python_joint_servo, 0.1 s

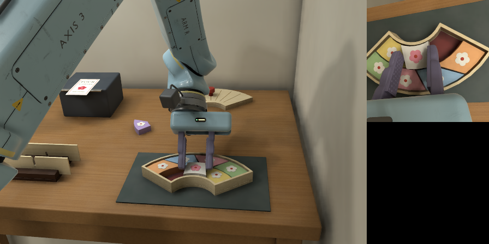R joints 29 49 15 98 -52 97 -34, 434 -183 38, -70 -2 -71, -5 100 1, 35. Torso joints 514. Camera -90 -276 403, 87 15 -47, 15 -99 -5
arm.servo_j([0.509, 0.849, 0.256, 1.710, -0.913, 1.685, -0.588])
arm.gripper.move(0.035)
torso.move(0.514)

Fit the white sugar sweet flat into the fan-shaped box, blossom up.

arm.gripper.move(0.045)
